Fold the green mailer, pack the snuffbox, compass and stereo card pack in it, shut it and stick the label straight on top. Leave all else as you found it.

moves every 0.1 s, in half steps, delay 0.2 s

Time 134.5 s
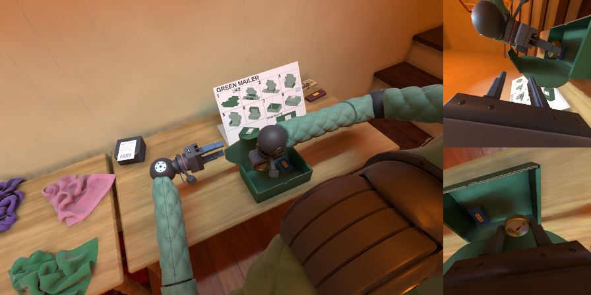C549 R515697393489596527408500462053e634662430 L483662391593500538494599515046e463694252

R492580527e511516486
R493566523e506514489
R496548515e503510492
R500530509
R501518506500500500514
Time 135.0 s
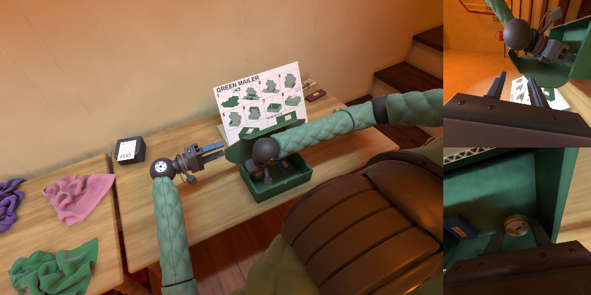C549 R513716399489596527408500462053e637666427 L483662391593500538494599515046e463694252

hold
R502500499
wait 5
R504496498
hold
R504498498
R504498498
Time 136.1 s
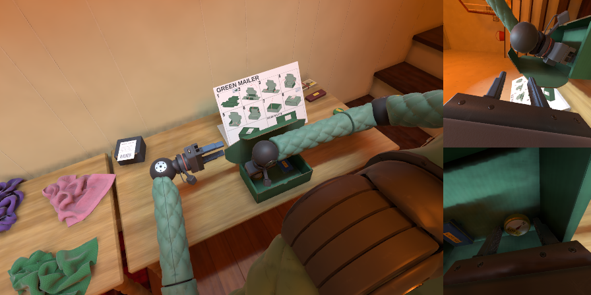C549 R513719400489596527408500462067e638667427 L483662391593500538494599515046e463694252

hold
R504494498
R505476491
R510454483
R513428470e490486511
R518410461e487480515
